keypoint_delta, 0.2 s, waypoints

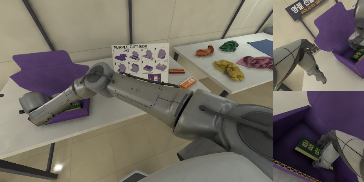R -451 567 398, 13 99 6, -23 -3 97, 56, tips 12 9 133, 25 80 135, 6 82 135, -11 83 131. L -657 416 287, -1 87 50, 3 50 -87, 104, tips 9 11 133, 25 -113 135, 6 -113 136, -12 -113 132. Base. Head -27 46. Camera 1386, 0 72 69, 100 0 0

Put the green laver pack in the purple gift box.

R500500500501500496499500504t500500501i500502500m500502500r500502500 L500500500t500500500i500500500m500500500r500500500 B500500500 E501500
